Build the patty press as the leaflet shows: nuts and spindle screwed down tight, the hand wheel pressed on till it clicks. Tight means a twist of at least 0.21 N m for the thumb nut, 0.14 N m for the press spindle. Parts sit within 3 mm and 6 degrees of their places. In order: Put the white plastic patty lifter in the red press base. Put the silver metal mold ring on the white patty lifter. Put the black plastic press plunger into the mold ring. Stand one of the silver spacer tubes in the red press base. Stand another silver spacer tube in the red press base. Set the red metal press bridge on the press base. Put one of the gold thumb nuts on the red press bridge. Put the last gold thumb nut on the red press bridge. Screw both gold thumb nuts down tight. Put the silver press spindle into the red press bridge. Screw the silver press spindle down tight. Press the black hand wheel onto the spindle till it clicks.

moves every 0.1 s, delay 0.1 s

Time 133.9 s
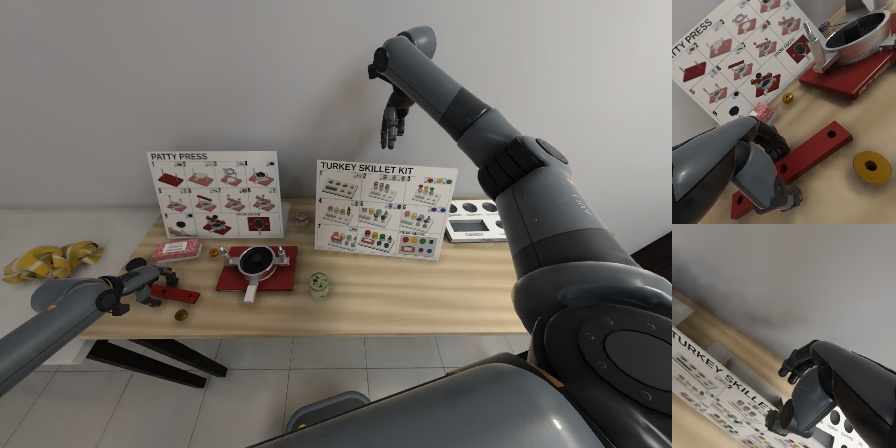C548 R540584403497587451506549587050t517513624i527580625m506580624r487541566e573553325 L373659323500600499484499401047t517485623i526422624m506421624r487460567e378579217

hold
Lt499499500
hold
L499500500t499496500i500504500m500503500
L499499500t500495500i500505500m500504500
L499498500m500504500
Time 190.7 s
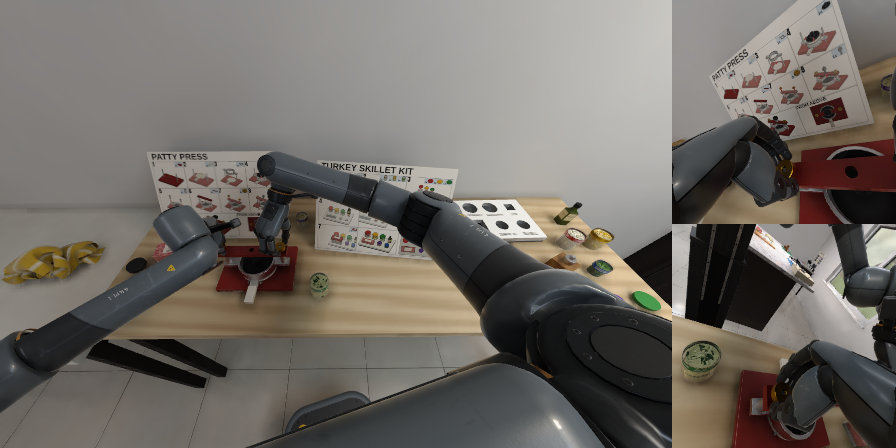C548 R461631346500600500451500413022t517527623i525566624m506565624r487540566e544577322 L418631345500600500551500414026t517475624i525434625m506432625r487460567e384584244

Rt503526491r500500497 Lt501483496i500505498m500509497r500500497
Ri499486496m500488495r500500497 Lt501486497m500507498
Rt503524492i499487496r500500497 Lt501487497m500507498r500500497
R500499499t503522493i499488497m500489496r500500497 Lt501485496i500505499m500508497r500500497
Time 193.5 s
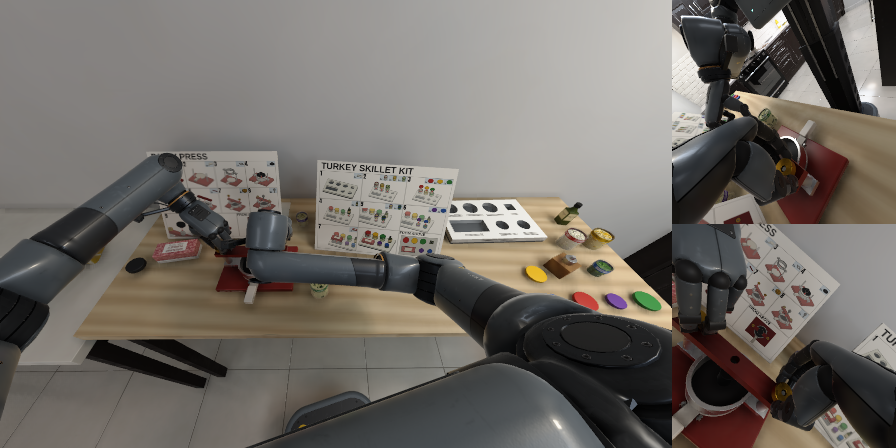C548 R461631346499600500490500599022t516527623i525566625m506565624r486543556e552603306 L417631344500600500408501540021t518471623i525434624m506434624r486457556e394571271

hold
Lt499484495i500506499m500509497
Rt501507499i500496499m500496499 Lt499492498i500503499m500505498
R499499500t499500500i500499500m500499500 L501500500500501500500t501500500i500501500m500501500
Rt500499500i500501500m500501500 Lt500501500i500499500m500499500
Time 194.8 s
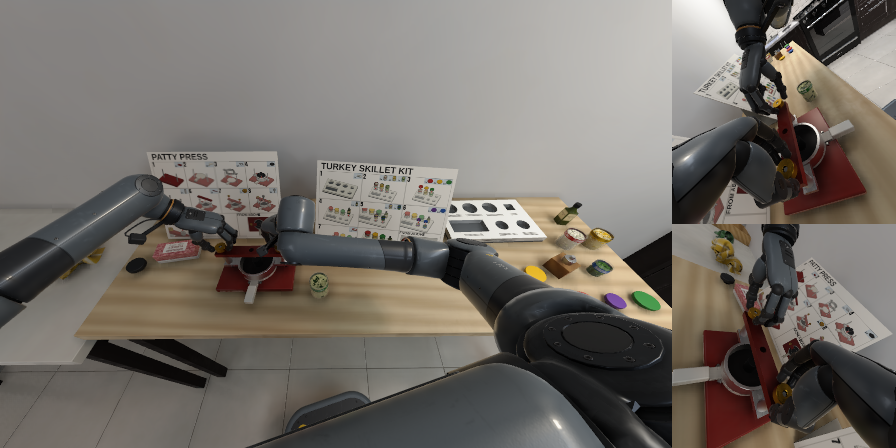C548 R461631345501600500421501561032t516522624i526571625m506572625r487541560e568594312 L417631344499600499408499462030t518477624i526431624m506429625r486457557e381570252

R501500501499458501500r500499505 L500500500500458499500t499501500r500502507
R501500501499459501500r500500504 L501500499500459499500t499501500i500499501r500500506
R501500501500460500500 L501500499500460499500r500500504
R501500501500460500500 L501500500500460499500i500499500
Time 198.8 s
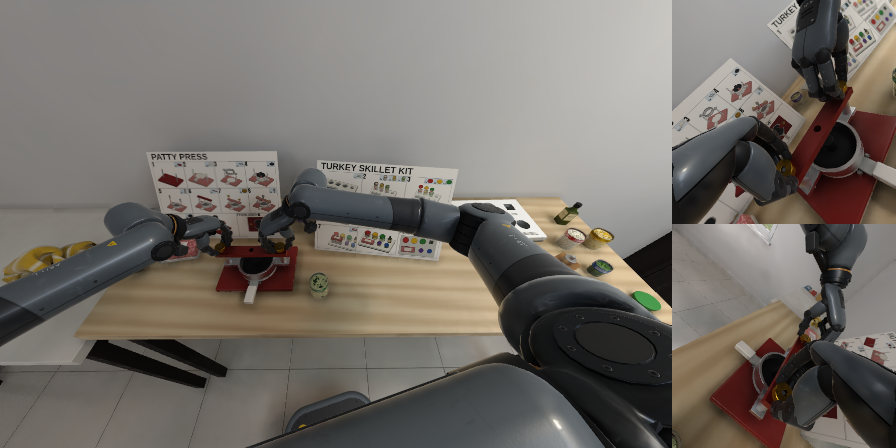C548 R461631346501600500400501506022t516527623i525566625m506566625r487541557e570582318 L417631344500600499446499416021t518472623i525435624m506434625r487459558e377565242

R499499499500540501500t502514496r500501499 L498499501501541500500
R498499499500541501500t502513496r500501499 L498498501501541500500t499484495i500507498r500499499
R498499500500542500500t502512497i500494499 L499499501500542500500t499483495m500511496
R499499500500542500500 L499499501500542500500t499482495r500499499
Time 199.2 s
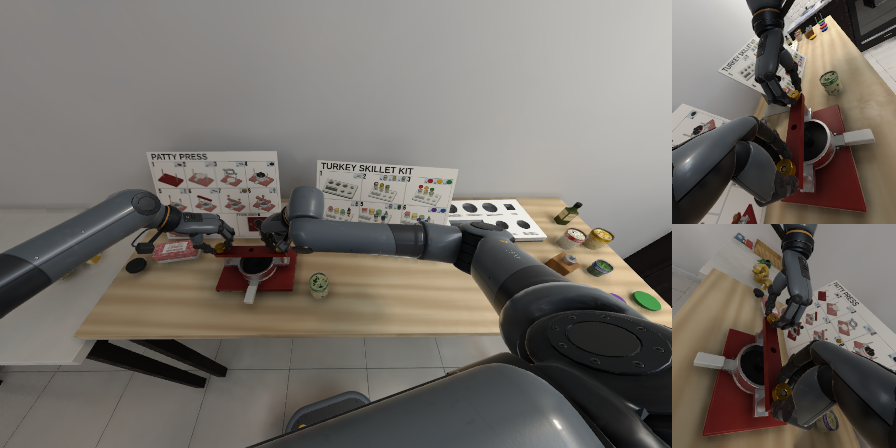C548 R461631346500600499417500556022t516528623i525566624m506566625r486543556e570589314 L417631344500600500410500456021t518472623i525435624m506434625r487458557e379567249

R499499500500542500500t503513496i500493498 L499499501500542500500
R499499501500542499500t503513497 L499500501501542500500
R499499501500541499500 L500500501501542501500e525498538
R499499500501533499500 L501500501500534501500
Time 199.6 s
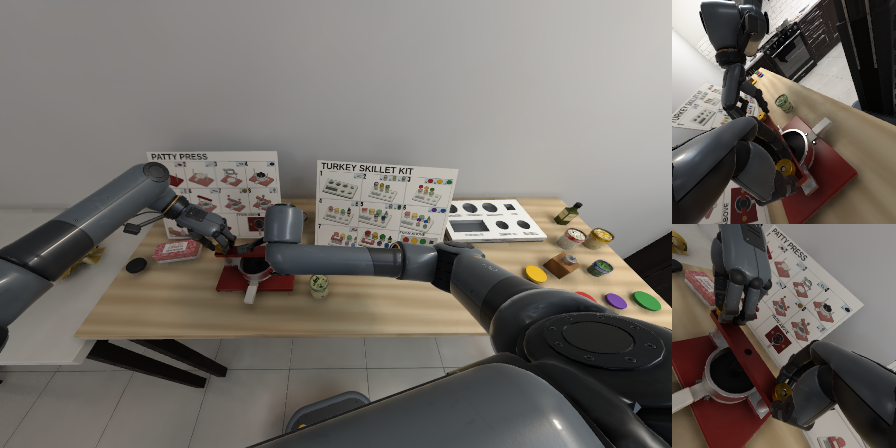C548 R461631346499600499467500594022t516527623i525565625m506566625r486543556e560598310 L417631344500600500402500518021t518471623i525435624m506434625r486457556e388570264

R499499500501518499500 L501500501499517500500t499484495
L501500501500505500500
R500499500
hold
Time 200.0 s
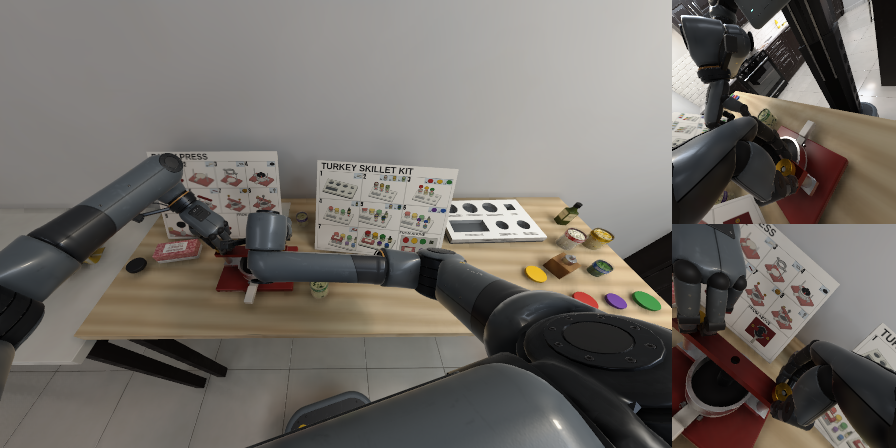C548 R461631346499600500489500599022t516527623i525565624m506566625r486543556e552601308 L416631344500600500408500540021t518472623i525435624m506434625r486457556e393569272

Rt501507498i500497499m500497499 Lt499491498i500503499m500506498
Rt500501500i500499500m500499500 Lt500499500i500501500m500501500
Rt500499500i500501500m500501500 Lt500501500i500499500m500499500
Rt500498500i500501500m500502500 Lt500501500i500499500m500499500
R500500500500492499500t500498500i500502500m500502500 L501500500500492500500t500502500i500498500m500498500
R500500500500475499500t500498500i500503500m500503500e522491507 L501500500499476500500t500502500i500497500m500497500
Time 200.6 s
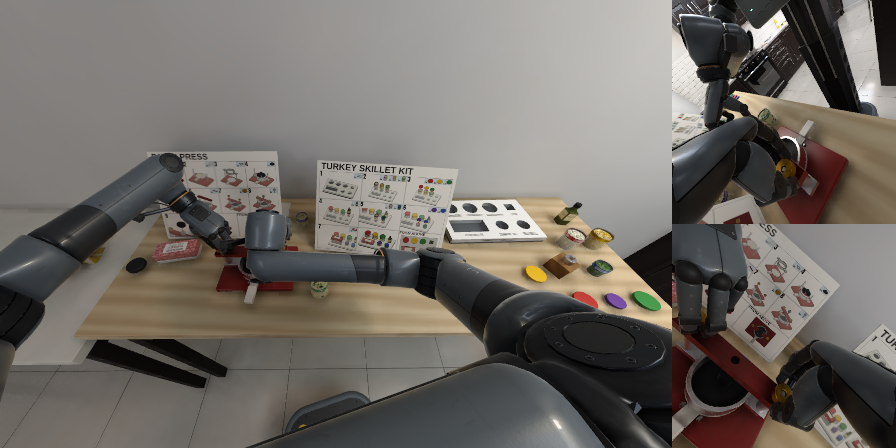C548 R461631346500600500488500599026t516525624i525567625m506568625r486543556e552601308 L417631344500600500408500539025t518474624i525433624m506432625r486457556e394569272

R501500500500463500500t500497500i500504500m500503500 L500499500499463500500t500503500i500497500m500497500
R501500499500459500500 L501498499500459500500m500497500r500501502
R502500498500459500500 L501498499500459499500t499502500m500498499r500501505e477494463
R501499499499459500500r500499503 L500499499500459499500i500499500m500499499r500502506
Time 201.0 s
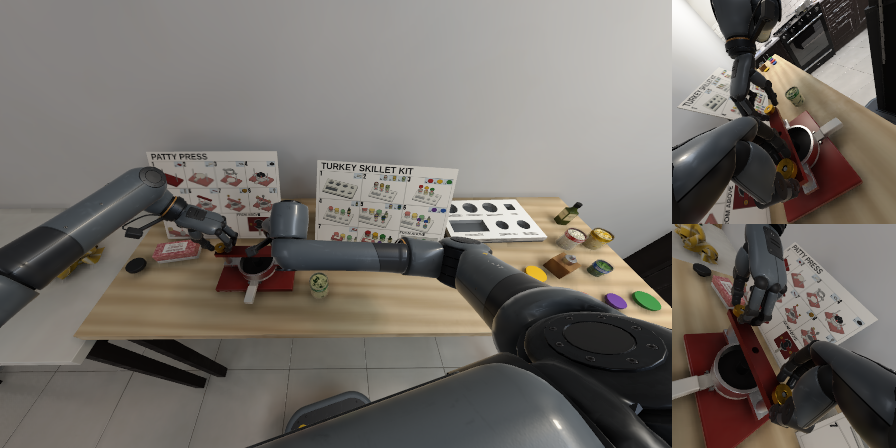C548 R460631346501600501432500574033t516522624i526571625m506571625r486543556e566594312 L417631344499600499402499478031t518477623i526430624m506428625r487458558e383569257

R501500500499458500500t501500500r500499505 L500500500500458499500r500502506
R501500500500458500500r500500506 L500500500500458499500r500501505
R502500501500459501500r500499506 L501500500500459499500r500500504
R502500501499460500500r500499505 L502500499500460499500e494499479
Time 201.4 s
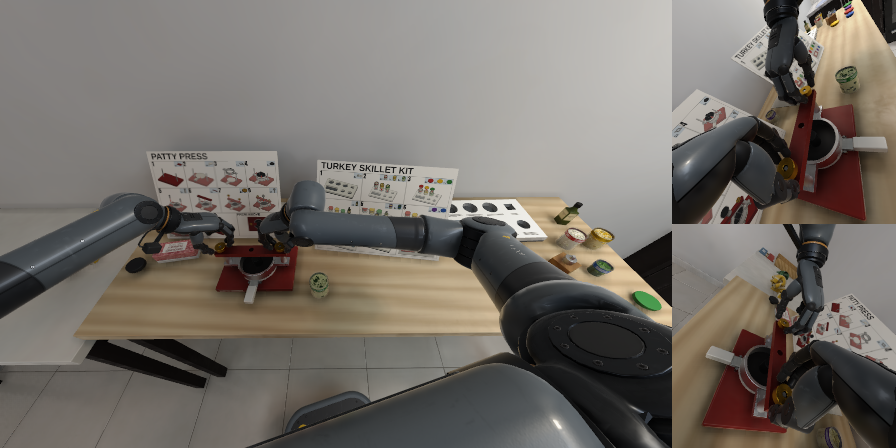C548 R461631346501600501404501527033t517522624i526571625m506571625r487542562e571587316 L417631344499600499429499430032t517477623i526429624m506428624r487460565e378565246

R501500501499460500500r500498504 L502500499501460499500e498511483
R500500500499459500500r500499502 L501500500501460499500
R500500500499459500500 L501500500500459500500
R500499501500458500500 L501501501500458500500
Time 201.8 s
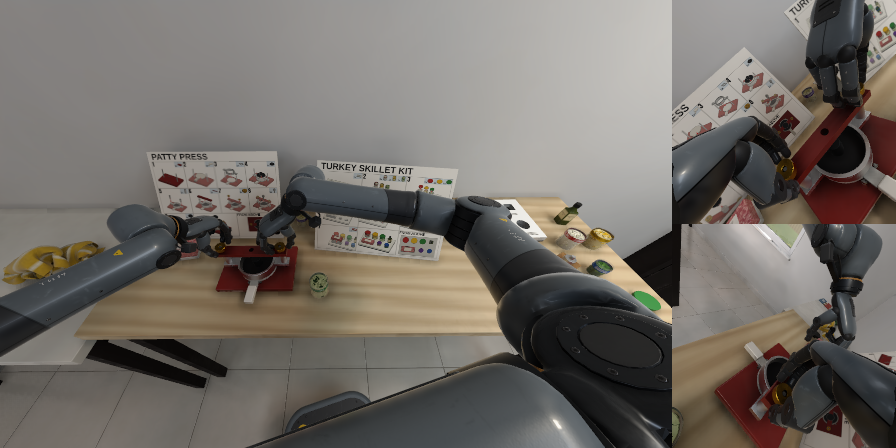C548 R461631346500600501409500460033t517522624i526571625m506571625r487540566e563578322 L418631344500600499489499401032t517478623i526429624m506428624r487460566e378571239

R501500501500458500500 L501501502500458500500
R501500501499458499500 L500500501500458500500
R500500500499465499500 L500500501500465501500
R500499499500481499500 L500500501500481501500
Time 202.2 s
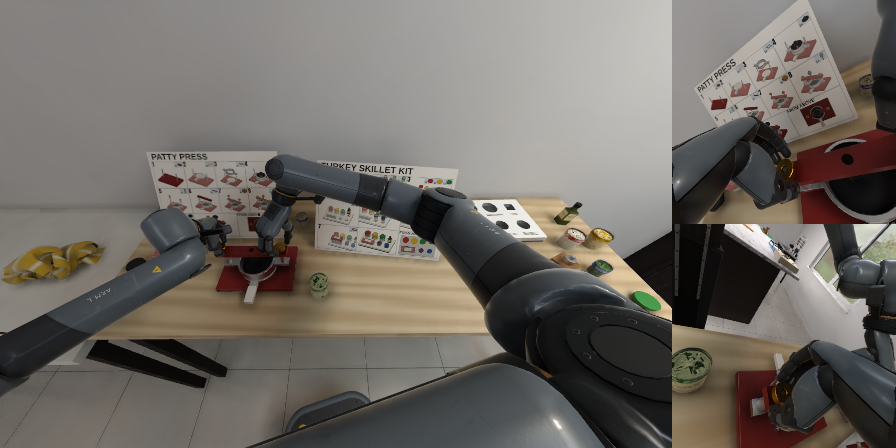C548 R461631346499600500447500415033t517522624i526571625m506571625r487540566e546575323 L418631345501600500547500412032t517478623i526429624m506428624r487460566e383581244

hold
R501500500
R500500500500500500500
hold
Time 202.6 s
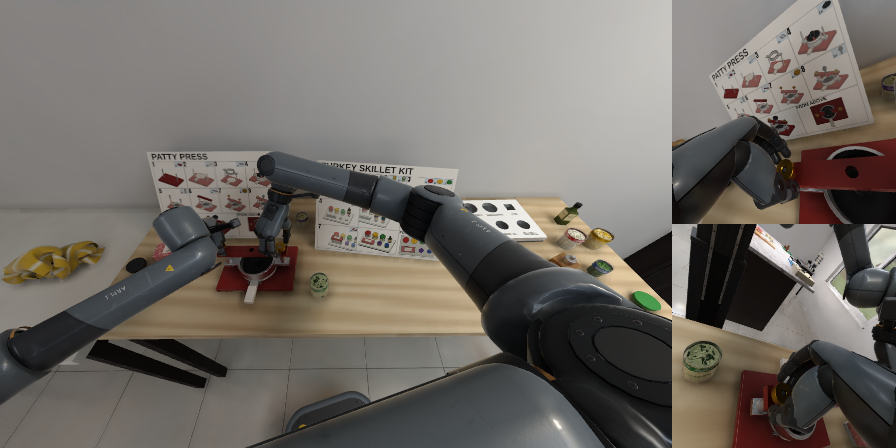C548 R461631346500600500451500413033t517522624i526571625m506571625r487540566e544575324 L418631345500600500551500414032t517478623i526429624m506428624r487460566e383582245

hold
hold
Rt500502500i500498500m500497500 Lt500499500m500501500
Rt500505500i500495500m500494500 L500500499500499500500t500495500i500504500m500505500
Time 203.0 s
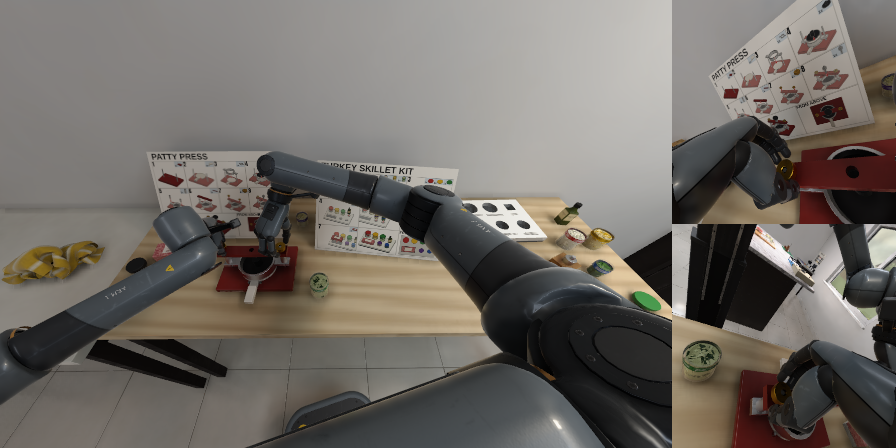C548 R461631346500600500451500413032t517522624i526571625m506571625r487540566e544575323 L418631345500600500551500414032t517477623i526429624m506428624r487460566e383582245

Rt500505500
Rt500505500i500495500m500496500 L500500500500500500500t500496500i500504500m500505500
Rt500505499i500498500m500497499 Lt500501500i500504500m500504500
Rt501515496i499493498m500492497r500500498 Lt500494499i500502500m500502499
Rt502524492i499489496m500488495r500500497 Lt501481495i499507498m500507497r500500498
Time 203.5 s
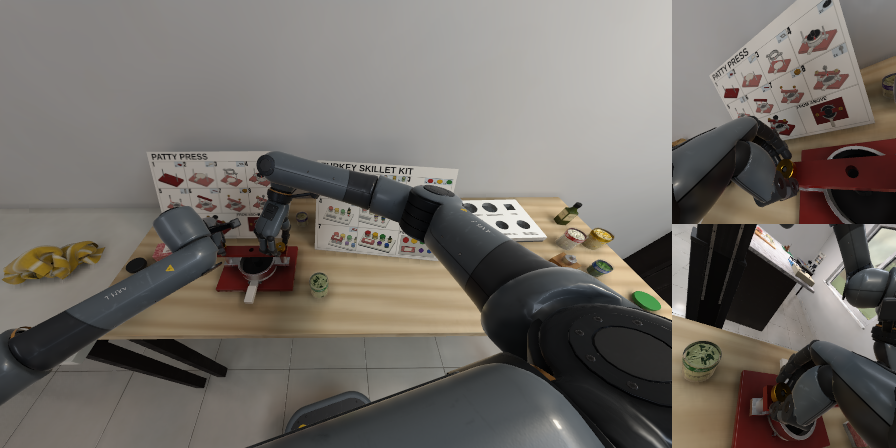C548 R461631346500600500451500413024t517526624i525567625m506566625r487540566e544575323 L418631345500600500551500414025t517475624i525434625m506434625r487460566e383582245

Rt502522493m500489495 Lt503470489i499512496m500512495r500500497
Ri499489497m500489496r500500497
Rt503519494r500500497 Lt503473490m500513495r500500497
R500499499i499490497 Lt503475492m500512496r500500497
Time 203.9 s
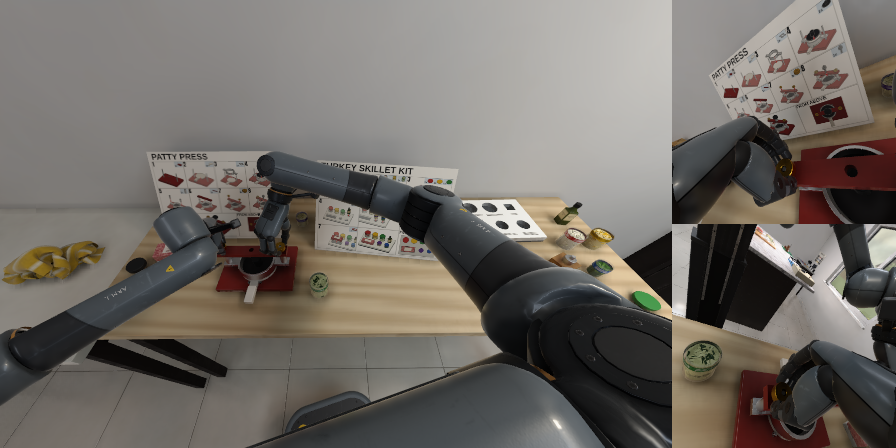C548 R461631346500600500451500413021t516527623i525566624m506565625r487540562e544575323 L418631345500600500551500414021t516472623i525435624m506434624r487460563e383582245

Rt503518495i499491498m500490497r500500497 Lt503477492
R500499499t503518495i499492498m500491497 Lt503478493i499509497m500510496r500500497
Rt503517496m500492497r500501497 Lt503480494i499508498m500509497
Rt502516496i499493498 Lt503482495i499507498m500508497r500499497
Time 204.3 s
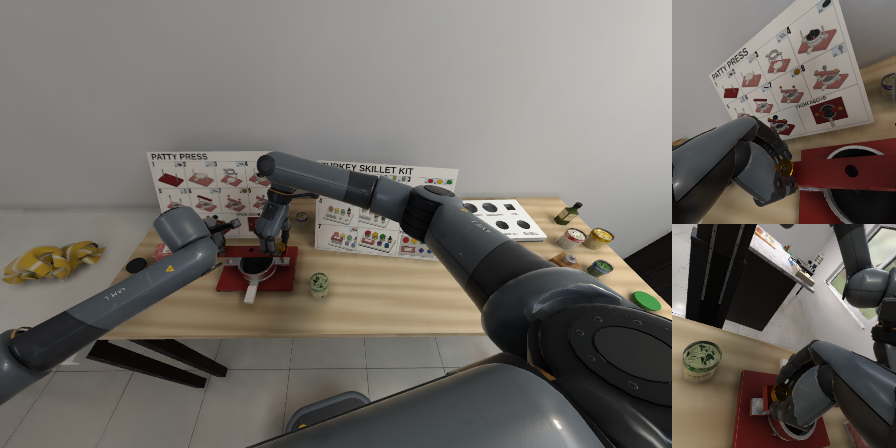C548 R461631346500600500451500413022t517527623i525565625m506565625r487540559e544575323 L418631345500600500551500414021t517472623i525435624m506434624r487460560e383582245

Rt502515496m500493497 Lt502483495m500507497
R500499499500510500500t502513497i500494499r500501499 L500499500500510500500t502484496i500506499m500507498r500499498
R500499499500526500500m500494498 L500499500500526500500r500499499
R500499499500537500500i500495499r500501499e539506498 L500499499501537500500r500499499e486477484
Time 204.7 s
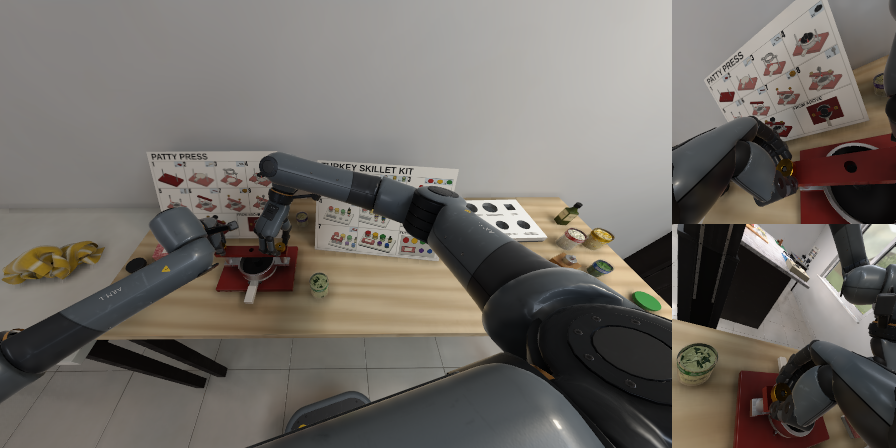C548 R461631346500600500442501419022t517526624i525565625m506564625r487542557e546575323 L418631344500600499541499409021t517473623i525435624m506435624r487458557e383581244

R500499499500541501500t501512497m500495498r500501499 L500499499501542500500r500499499
R500500498500542501500 L500499499501542500500
R500500498499542501500t502511498i500496499m500495498 L500499500501542500500t500486496m500506497
R500500498499541501500 L500499500501541500500t500487497i500505499m500506498
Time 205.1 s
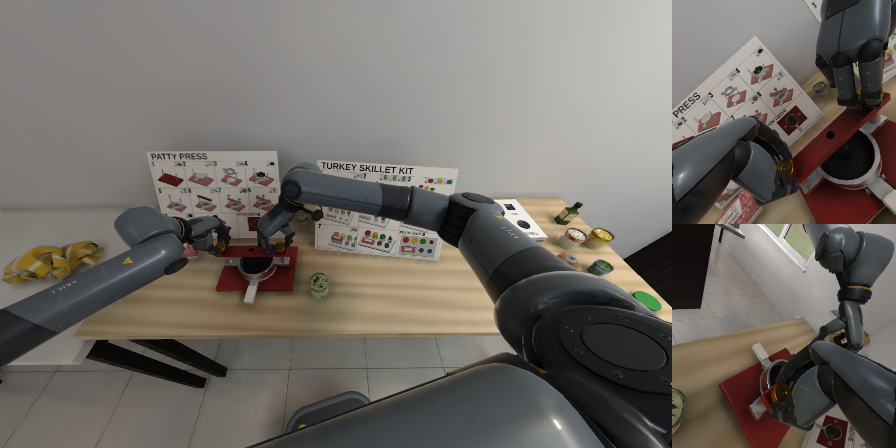C548 R461631346501600500403501475023t516526624i525565625m506565625r486543556e566578321 L417631344499600499473499404021t518472624i525434625m506434624r486457556e377568239

R500500498500540501500 L499499500501540500500t500488497m500505498
R499500498500540501500 L499499500501540500500
R499500498500541500500 L499499500501540500500
R499500498500541500500t502509498 L500500500500541500500
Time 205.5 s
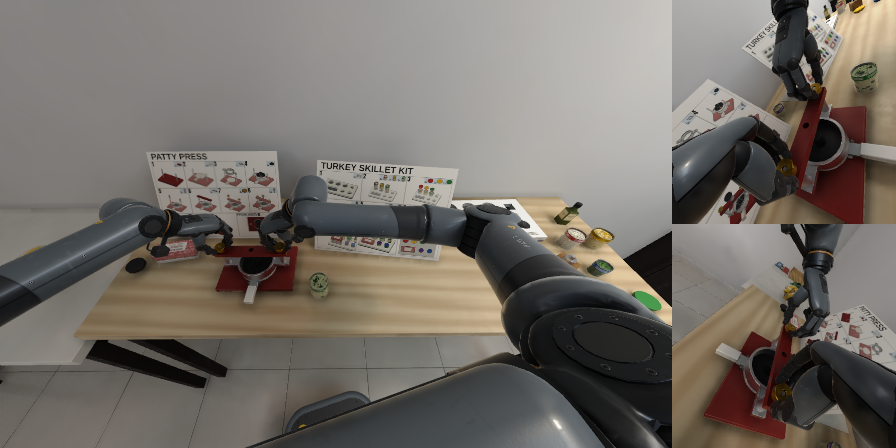C548 R461631346500600499404500528023t516526624i525566625m506566625r486543556e571581318 L417631344499600500428499431022t518472624i525434625m506434624r486457556e377565243

R499500499501542500500 L500500500500542500500
R499499499501542500500 L500500500500542500500
R499499499500542500500 L500500500500542500500
R499500500500542500500 L500501500500542500500
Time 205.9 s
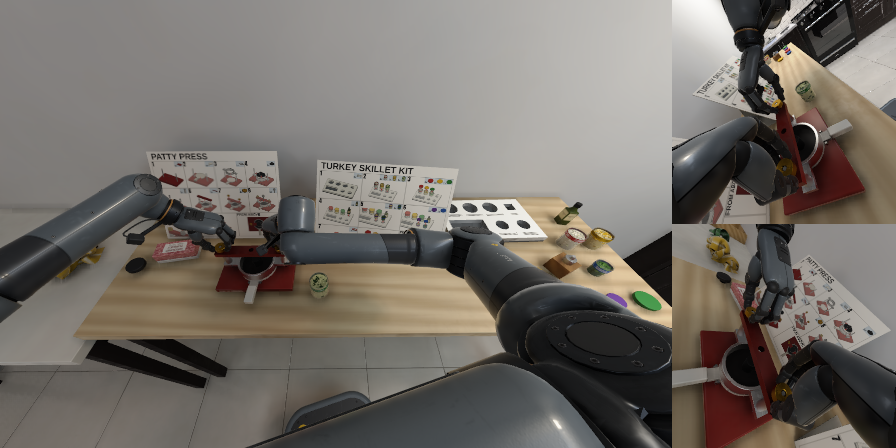C548 R461631346500600499445501584023t516527624i525566625m506566625r486543556e564594313 L417631344500600500400500494022t518472624i525434625m506434624r486457556e385570260

R499500500501542500500e465513495 L500501500500542500500e526499538
R499499499501533499500 L501501499500534500500
R499499499501517499500 L501501499500518501500
hold
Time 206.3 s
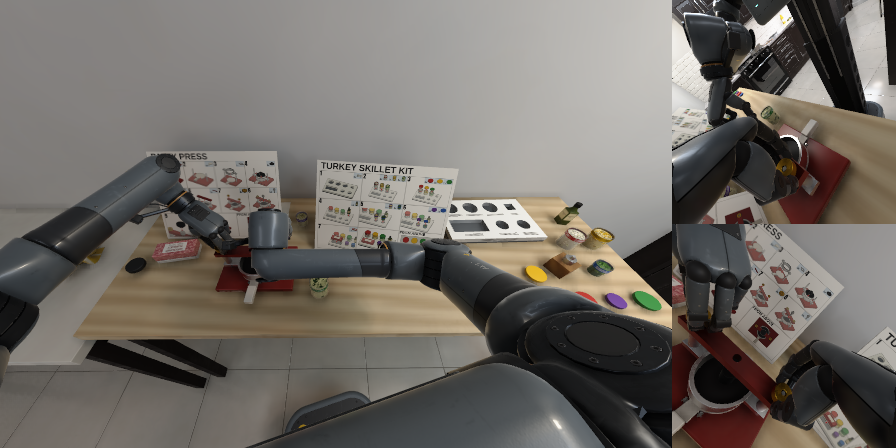C548 R461631346500600500487500599023t516526624i525566625m506566625r486543556e555598311 L417631344500600500408500539022t518472624i525434625m506434624r486457556e393570270

Rt503510498 Lt499488497i500506498
hold
Rt501505499i500497499m500496499 Lt499493498i500503499m500503499
Rt500501500i500499500m500499500 Lt501499500i500500501m500501500
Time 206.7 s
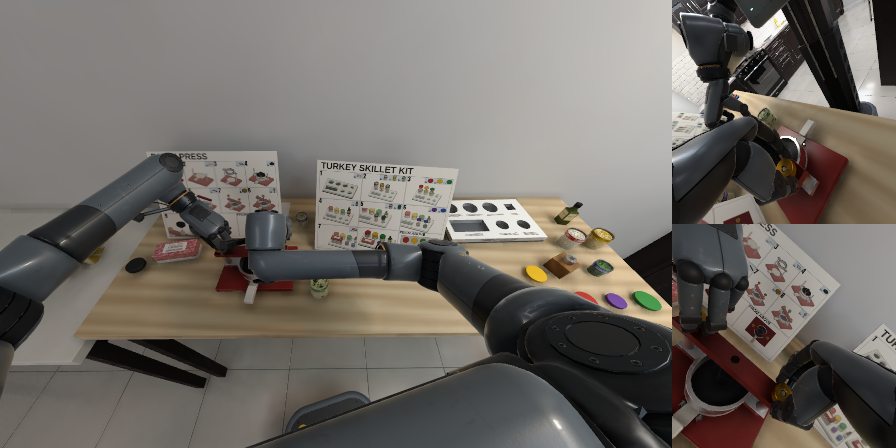C548 R461631346500600500489500599023t517526624i525566625m506566625r486543556e553598311 L417631344500600500408500540022t517473624i525434624m506434624r486457556e393569271

Rt499499500i500501500m500501500 Lt501501500i500499500m500499500
Rt500498500i500502500m500502500 Lt501501500i500498500m500498500
R499500500500492500500t500498500i500502500m500502500 L500500500500493500500t500501500i500497500m500497500
R500500500500476500500t500497500i500503500m500502500 L500500500500476500500t500502500i500496500m500497500
R501500499500464499500t500497500i500504500m500504499r500499503 L500499499500463499500t500503500i500496500m500497500
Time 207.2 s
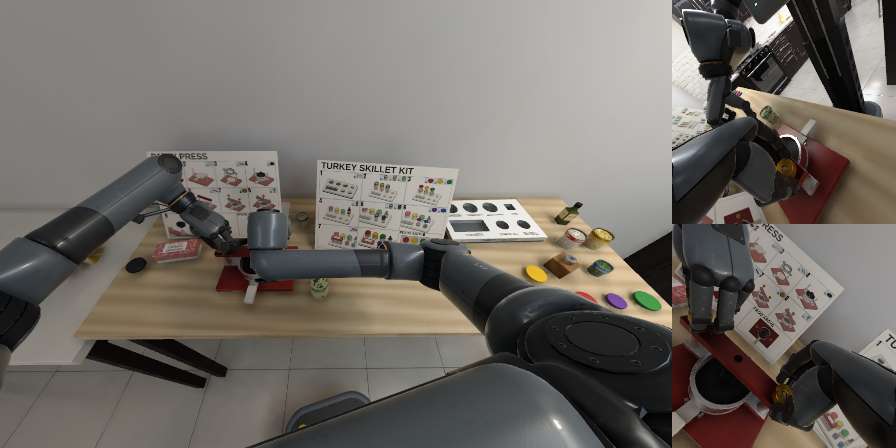C548 R460631346500600500479500598028t516524624i525569625m506569626r486543556e554598311 L417631344499600500405499531027t518475624i525431625m506432624r486457556e393570270

R502499498500459499500r500498506e532483507 L500498499500459499500r500501502e475497464
R502499499500458500500m500502499r500497507 L500498499500458499500m500498500r500501505
R501500500500458500500r500499506 L501499500500458499500t499501500r500503506
R501500500499458500500t501500500r500500505 L501499500500459499500t499500500r500502506
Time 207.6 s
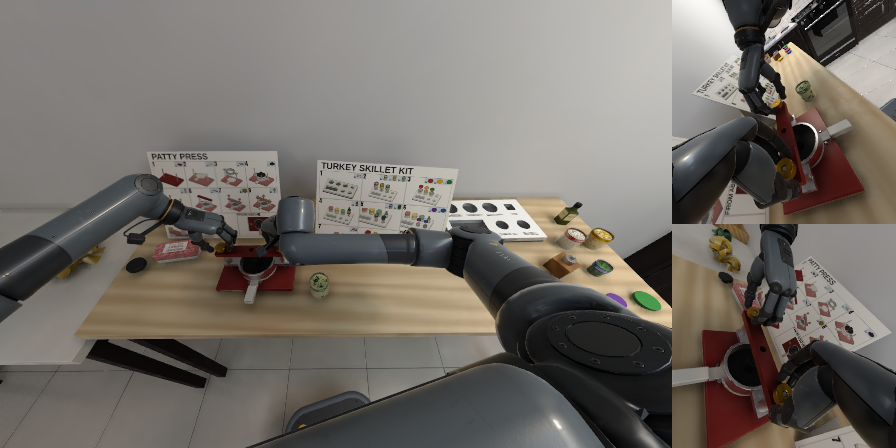C548 R461631346501600501421500562034t516522624i526572625m506572625r487540563e569589315 L417631344499600499407499463033t518478624i526428625m506429624r487459561e381568253

R501500501499459500500i500499500 L500499500500459499500r500501505
R501499501500459501500 L500500500500459499500r500500504
R501500501500459501500 L502500500500460499500e494498480
R501500502499460500500 L502499500501460499500e498511483
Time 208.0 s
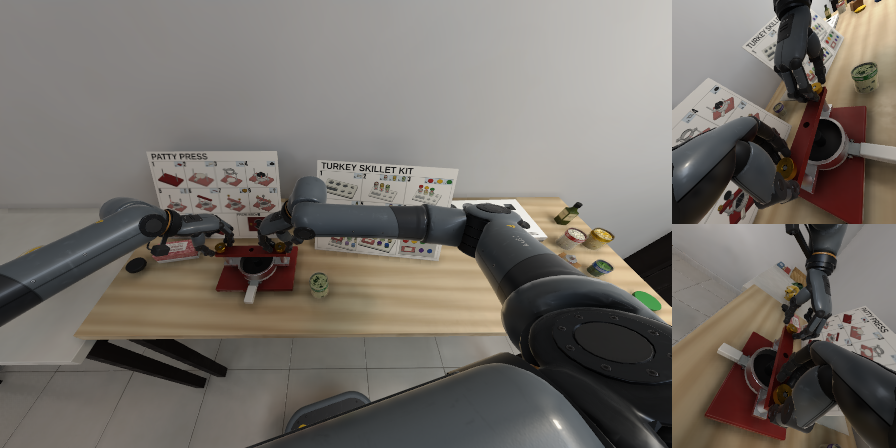C548 R461631346500600501400500504033t517522624i526571625m506572625r487540566e570579320 L417631344500600498446499416033t517478624i526428625m506428624r487460566e377566242

R501499501499460500500 L501499500501459499500
R500499501500459500500 L501500501500459499500
R500499501500458500500 L501500501500459500500
R500499501499458500500 L501500501500458500500
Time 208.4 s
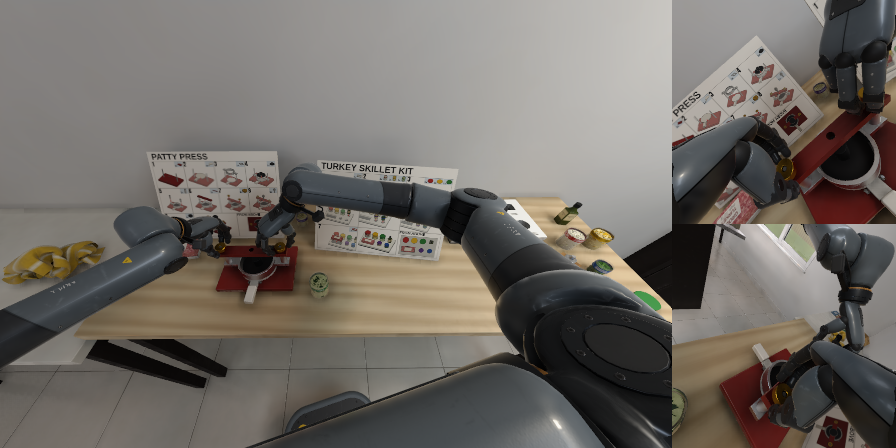C548 R461631346500600501416500446033t517522624i526571625m506572625r487540566e559575323 L418631344501600499505499400033t517478624i526428625m506428624r487460566e379574239

R500500500499458499500 L500500502500458500500
R500500500500464499500 L500500501500465501500
R500500500500481499500 L500500500500481501500
R500499500500494499500 L500499500500494501500
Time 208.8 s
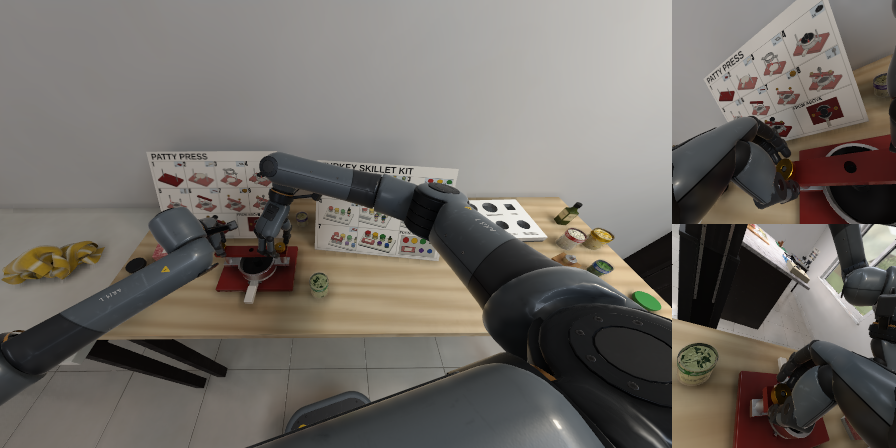C548 R461631346499600500450500414033t517522624i526571625m506572625r487540566e547574324 L418631344501600500549500413033t517478624i526428625m506428624r487460566e383582243

R501499499500499500500
hold
hold
hold
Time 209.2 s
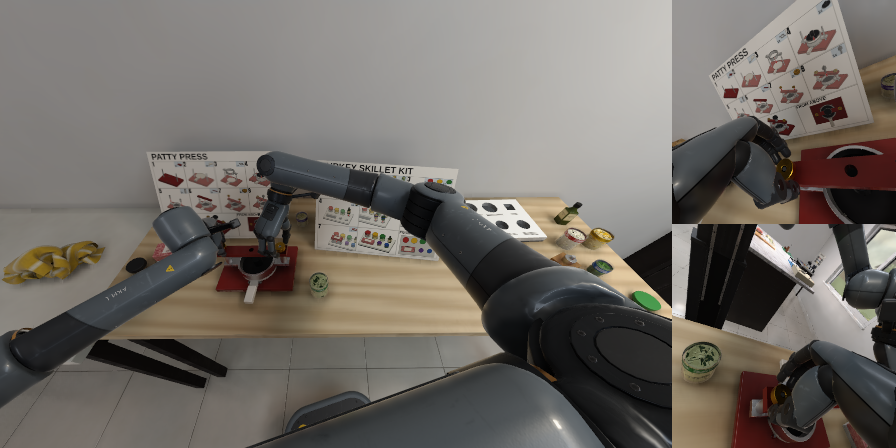C548 R461631346500600500451500413033t517522624i526571625m506572625r487540566e544573324 L418631345500600500551500414033t517478624i526428625m506428624r487460566e383583245

hold
R500501501
hold
hold
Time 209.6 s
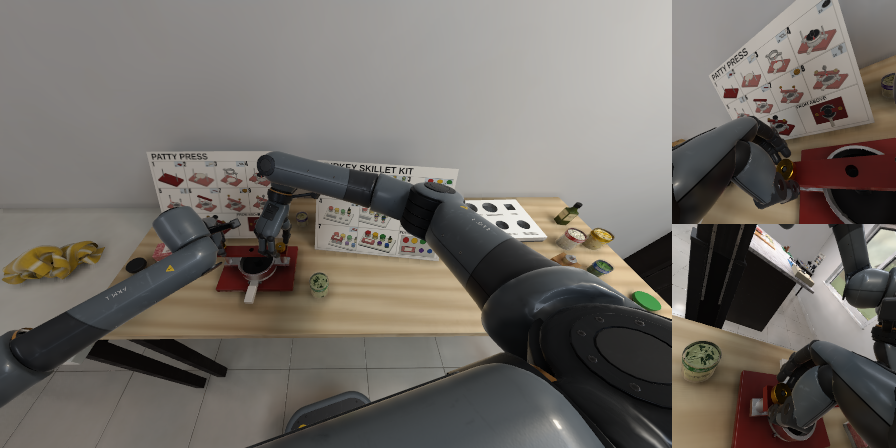C548 R461631346500600500451500413033t517522624i526571625m506572625r487540566e544573324 L418631345500600500551500414033t517478624i526428625m506428624r487460566e384583245

Rt500502500i500497500m500498500 L500500500t500498500i500502500m500501500
Rt500506500i499493500m500495500 Lt500494500i500505500m500505500
hold
Rt500505500m500495500 Lt500495500i500505500m500505500
Rt500505499i500496499m500499500 Lt500497499i500501500m500501500
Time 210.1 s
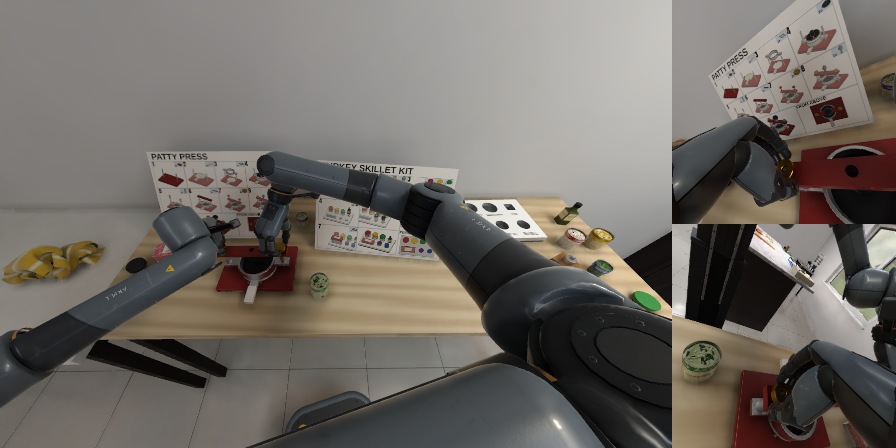C548 R461631346500600500451500413026t517525624i525566625m506568625r487540566e544573324 L418631345500600500551500414026t517474624i525432625m506432625r487460566e384583244

Rt501514496i499492497m500495498r500500498 Lt501487497i500505499m500505498r500499498
Rt502521493i499488496m500492496r500500497 Lt502479493i499509497m500509496r500500497
Rt502518494i499490497m500493497 Lt502478493i499510497m500510496
Rt501518495i499489497m500493498r500500497 Lt502478493i499511497m500510496r500500497
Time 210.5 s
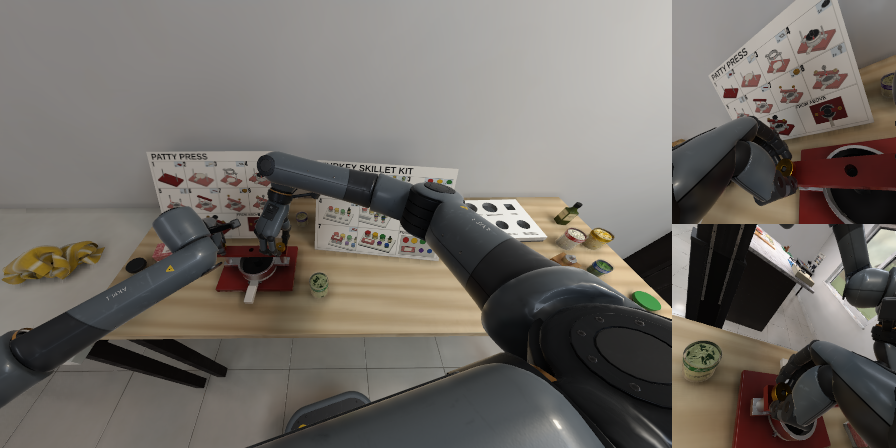C548 R461631346500600500451500413022t517527623i525565625m506566624r487540564e544573324 L418631345500600500551500414021t517472623i525434624m506434624r487460564e383583244

Rt501519495i499488497r500500497 Lt502479494r500500497
R500499499 Lt502480494i499510498m500510497
Rt502519495r500500497 Lt502481494i499509497m500509497r500500497
R499499499t502518495i499490497 Lt502482495i499508498m500508498
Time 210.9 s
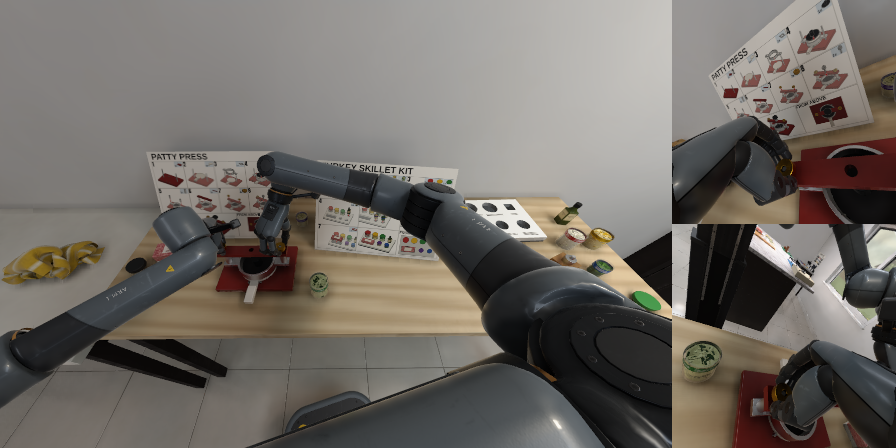C548 R461631346500600500451500413022t516527623i525565625m506565624r487540561e544573324 L418631345500600500551500414021t517472623i525435625m506434624r487460561e383583244

Rt502516496i499491497m500495498r500501497 Lt502484496i499507498m500507498r500499497
Rt502515496 Lt502485496i500506498
Rt502514497i499492498m500496499r500501498 Lt502486496m500506497r500499498
R500499499500509500500t502513497i499493498r500501499 L500500500500509500500t501487497i500505499m500505498r500499499
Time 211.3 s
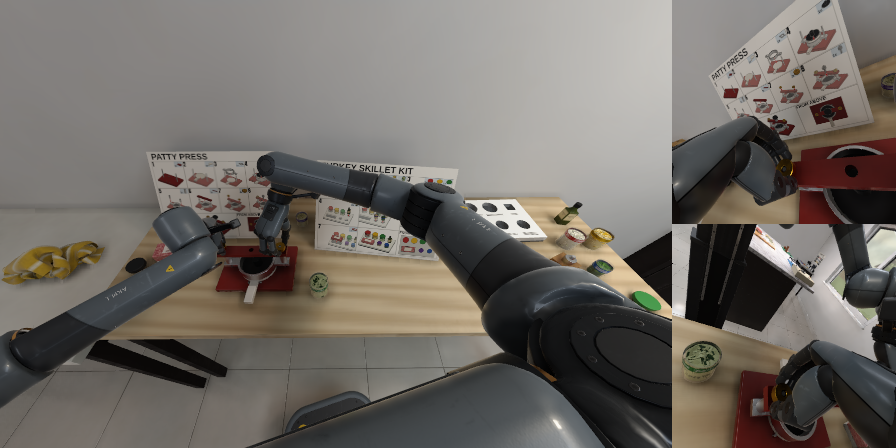C548 R461631346500600500451500413022t516526624i525564625m506565624r487542558e544573324 L418631345500600500551500414021t517472624i525435624m506434624r487459558e383583244

R500499499500526500500r500501499e529502501 L500500499500526500500t501488497r500499499e489483487
R500499499500538500500m500497499r500501499 L500499499501538500500t501486496r500499499
R500499499500541500500t503512497 L500499499501541500500i500506498
R499499499500541501500i500494498 L500499499501542500500
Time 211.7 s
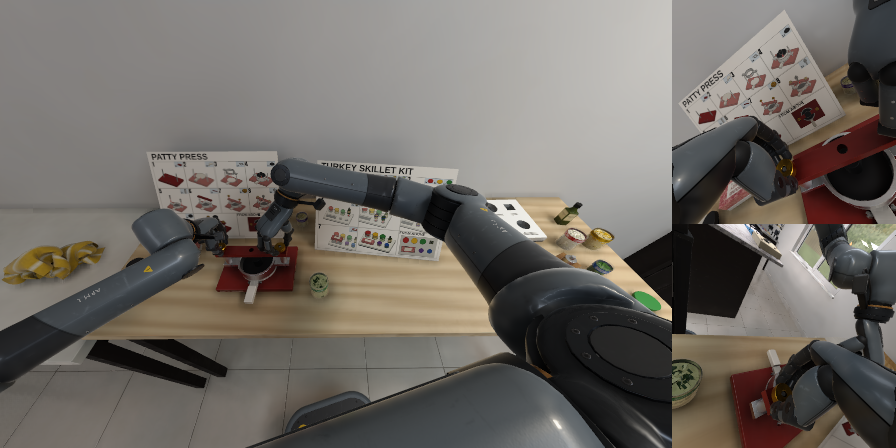C548 R461631346501600500420501440022t516526624i525564625m506565624r486543556e555574324 L418631344500600499512499401021t517472624i525434625m506434624r486458556e380577240

R500499499500542501500 L500499499501542500500
R500499499500541501500 L499499499501541500500t501486496m500507498
R499499498500540501500t503513497i499493498m500496498 L499499499501540500500t501484495i499508498m500508497
R499499499500540501500t503515496i499492498m500495498 L499499500501540500500t501483495
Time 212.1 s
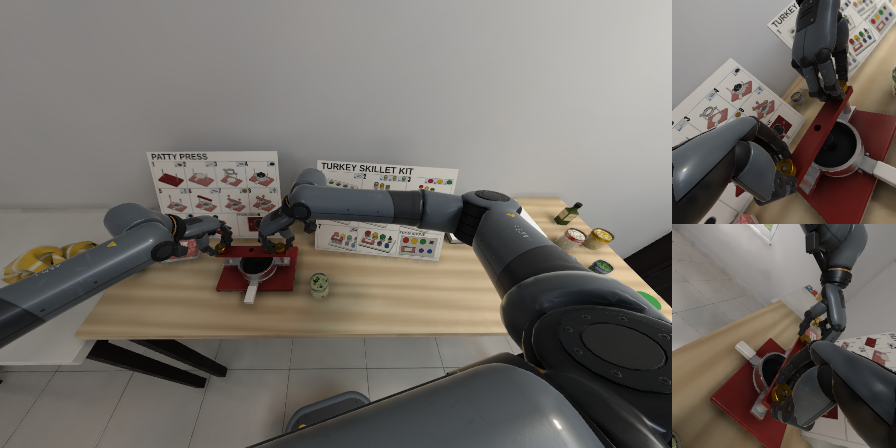C548 R461631346501600500400501505022t516527623i525565625m506566624r486543556e570577320 L417631344499600500446499416021t517472623i525434624m506434624r486457556e377566241

R499499499500541500500m500494498 L499500500500541500500
R499499499501541500500t503515496i499491498 L499499500500542500500
R499499499501542500500m500493497 L500499500500542500500
R499499500500542500500 L500500500501542500500
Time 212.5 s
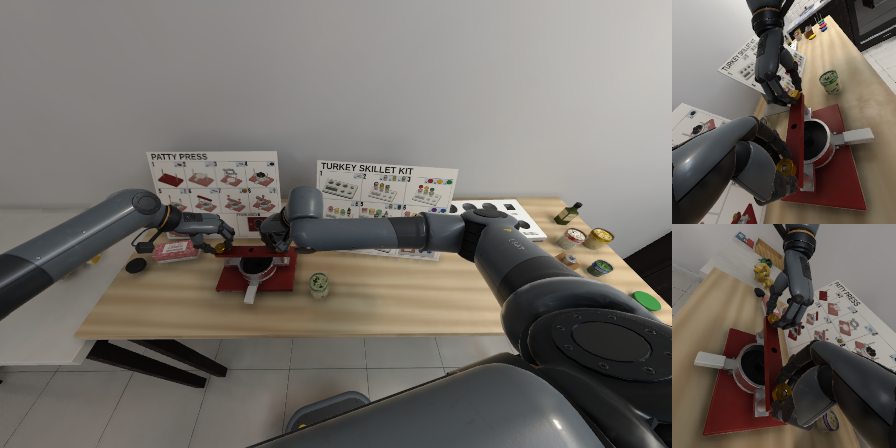C548 R461631346500600499422501563022t516528623i525565625m506567625r486543556e570586316 L417631344499600500407499464021t517471623i525434625m506434624r486457556e381569252

R499499500500542500500t503513497 L500500500501542500500
R500499500501542500500 L500500500500542500500
R500499500501542500500e466514495 L500501500500542501500
R500499500501534499500 L501501499500534501500
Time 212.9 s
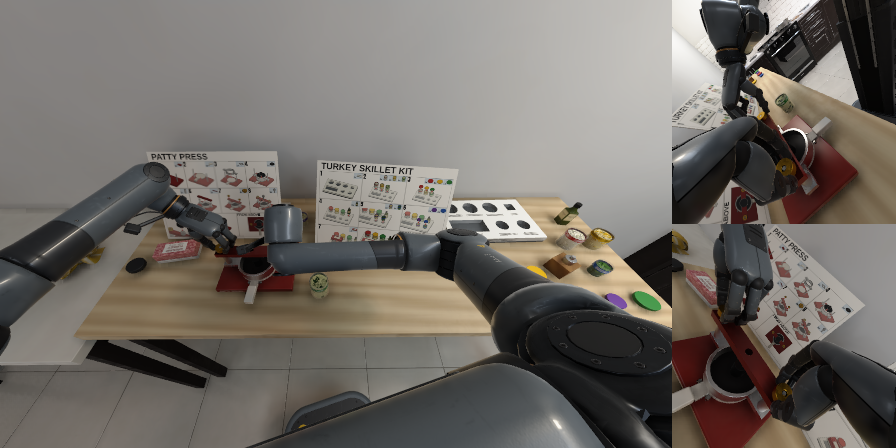C548 R461632346499600499466500594022t516527623i525565625m506566624r486543556e562593314 L417631344500600500402500518021t517471623i525434625m506434624r486457556e388571263

R500499499501518499500t503512497i499492497m500494498 L501501499499518500500
hold
Lt500485496
Rt503513497i499491498
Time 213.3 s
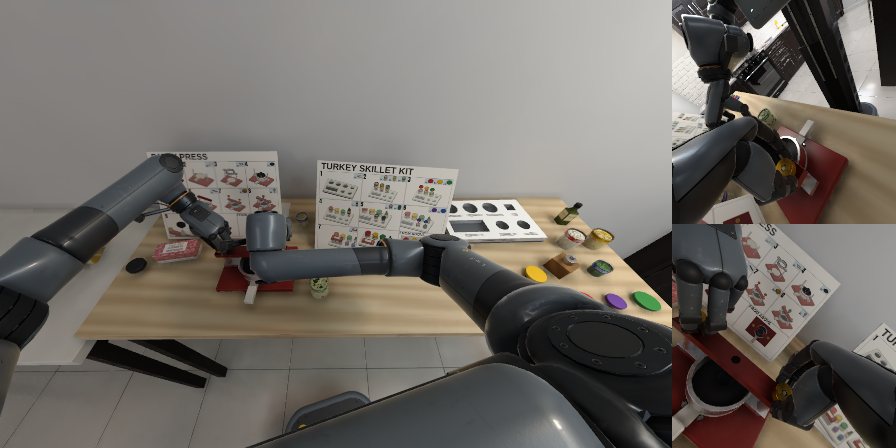C548 R461632346499600500489500599022t517527623i525565625m506567624r486543556e554596312 L417631344500600500408500540021t517472623i525434624m506434624r486457556e394571271

Rt502507499i500495499m500496499 Lt500491498i500505499m500504499
Rt500501500i500499500m500499500 Lt500499500i500501500m500501500
R500499500t500499500i500501500m500501500 Lt501500500i500499500m500499500
Rt500498500i500501500m500501500 Lt501501500i500498500m500498500
R500499499500492499500t500498500i500502500m500502500 L500501499500492500500t500501500i500497500m500498500
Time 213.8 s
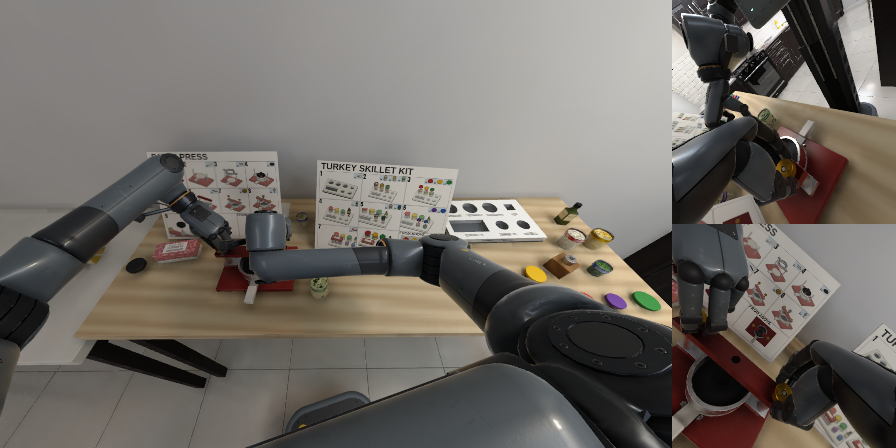C548 R461632346500600500489500599025t517526624i525567625m506568625r486543556e554596313 L417631344500600500408500540025t517474624i525433625m506432625r486457556e394571272

R500500499500476499500t500497500i500502500m500503500 L500500499500476500500t500502500i500497500m500497500e482498479
R501500499500463500500i500503499m500504499 L501499499500463500500t500503500i500497500m500497500
R501499499500459500500i500504500m500502500r500499502e533482506 L501498498500459500500r500500501
R501499499500458500500i500503500r500498506 L501498499500459499500r500501503
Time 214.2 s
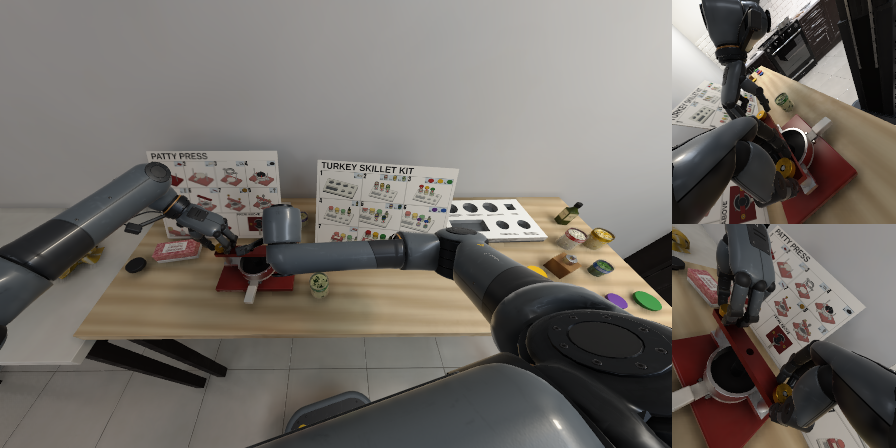C548 R461631346501600500451500587031t517523624i526569625m506572624r486543556e561593314 L417631344499600499400499501030t517476624i526430625m506429625r486457556e388570264

R502500500500458500500t500499500r500497507 L500499500500458499500i500499500r500502506
R502501500499459500500r500498506 L500500500500458499500r500502506
R501500501499459501500r500500505 L500499500500459499500t500501500r500501506
R501500501500459501500 L501500500500459499500r500500504
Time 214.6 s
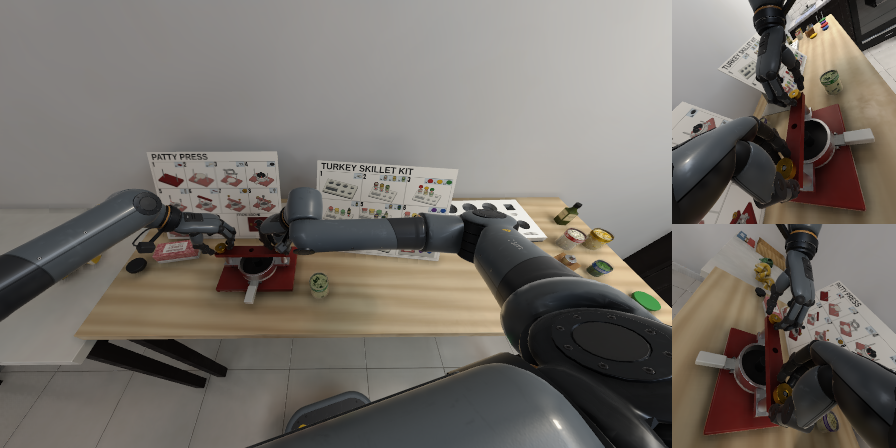C548 R461632345501600500406501534033t517522624i526572625m506572625r487540564e572581318 L417632344499600499423499436032t517477624i526429625m506429625r487460563e378567246

R501500501500460500500 L502500500500460499500r500500503e494499480
R501499501500460500500 L502499500501461499500r500500502e498512483
R500499501499459500500 L501499500501460500500
R500499501499459500500 L501500501500459500500
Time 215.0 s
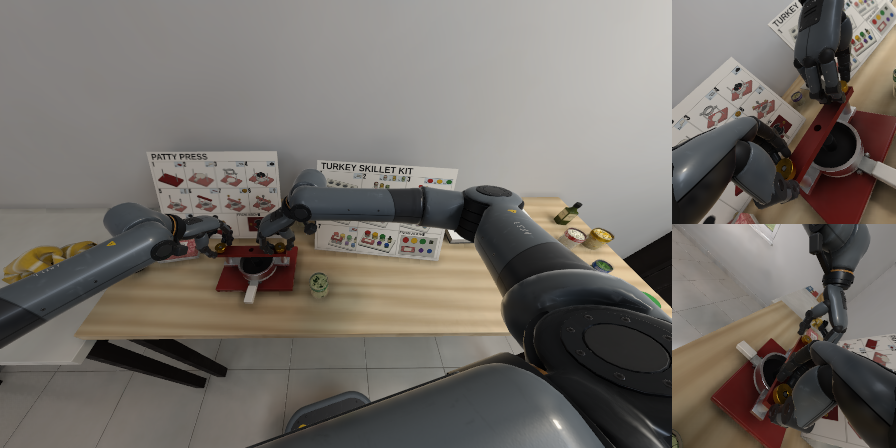C548 R461631346500600501403501474033t517522624i526572625m506572625r487541566e566573323 L417631344500600499474499404032t517478624i526429625m506429625r487460566e377570239

R500499501499458500500 L501500501500458500500
R500499501500458500500 L500500501500458500500
R500500501500458499500 L499500502500458500500
R500500501500465499500 L500500501500464500500
